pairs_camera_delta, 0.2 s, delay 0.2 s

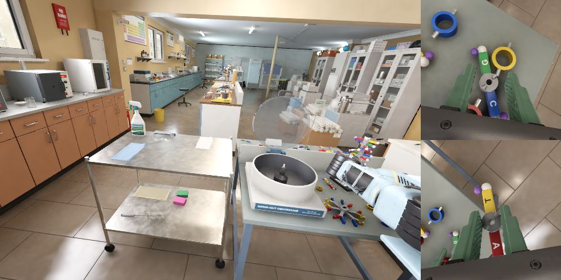R 1095 264 722, 11 82 57, 74 32 -60, 23. L 930 360 769, 60 65 46, 25 39 -89, 36. Base. Camera 618, 6 -92 -40

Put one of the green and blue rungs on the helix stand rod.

R: position x=+0 y=+0 z=+0 grip=-23 | L: position x=+1 y=+13 z=+6 | base forward=+0 left=+0 turn_left=+0.0
